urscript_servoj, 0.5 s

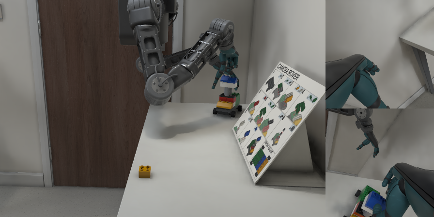R joints 13 30 -23 137 54 -93 -15, 362 -92 173, 2 0 -100, 37 93 0, 28, tips 16 17 107, 16 77 108, 6 44 74, -10 40 66. L joints -27 11 -4 139 1 -74 11, 360 232 41, 1 0 -100, -100 0 -1, 96, tips 15 12 123, 21 -106 124, 4 -106 125, -13 -107 122. Torso joints 305. Base. Camera 359 -1556 449, -17 94 -29, 98 18 1
servoj([0.2246, 0.5213, -0.3959, 2.3869, 0.9404, -1.6221, -0.2674]) # right
rq_move(180) # right
set_thumb([0.016, 0.017, 0.107]) # right
set_index([0.016, 0.077, 0.108]) # right
set_middle([0.006, 0.044, 0.074]) # right
set_ring([-0.010, 0.040, 0.066]) # right
servoj([-0.4780, 0.1898, -0.0628, 2.4264, 0.0197, -1.2892, 0.1935]) # left
rq_move(0) # left
set_thumb([0.015, 0.012, 0.123]) # left
set_index([0.021, -0.106, 0.124]) # left
set_middle([0.004, -0.106, 0.125]) # left
set_ring([-0.013, -0.107, 0.122]) # left
set_torso([0.305])
set_base([0.000, 0.000, 0.0000])

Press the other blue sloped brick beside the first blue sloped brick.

servoj([0.2743, 0.5153, -0.3915, 2.3182, 1.0735, -1.6567, -0.4237]) # right
rq_move(202) # right
set_thumb([0.016, 0.022, 0.107]) # right
set_index([0.017, 0.070, 0.108]) # right
set_middle([0.006, 0.043, 0.074]) # right
set_ring([-0.010, 0.041, 0.066]) # right
servoj([-0.4765, 0.1894, -0.0634, 2.4261, 0.0196, -1.2901, 0.1936]) # left
